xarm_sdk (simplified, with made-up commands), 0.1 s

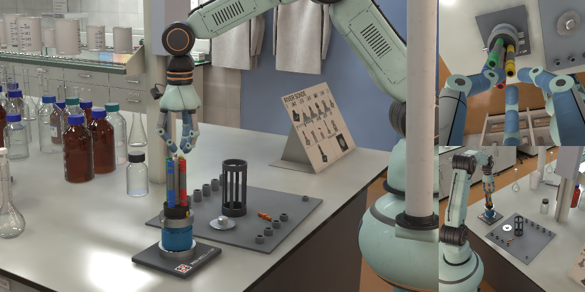R 464 279 1084, 0 -1 -100, -66 -75 1, 17, tips 0 -17 146, 14 8 147, -14 8 147. Base. Camera -303 1311 1446, 52 -81 -27, -84 -54 1
arm.set_servo_cartesian([463.9, 279.4, 1083.8, 179.7, 0.0, -41.3])
arm.set_gripper_position(103)
arm.move_thumb(0.0, -16.9, 146.5)
arm.move_index(14.3, 8.3, 146.6)
arm.move_middle(-14.1, 8.2, 146.6)
base.move(0.0, 0.0, 0.0)

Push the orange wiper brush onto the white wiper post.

arm.set_servo_cartesian([460.8, 265.5, 1091.3, 179.6, 0.0, -35.5])
arm.set_gripper_position(106)
arm.move_thumb(0.0, -17.1, 146.5)
arm.move_index(14.1, 8.2, 146.4)
arm.move_middle(-14.2, 8.1, 146.3)
base.move(0.0, -0.2, 0.0)
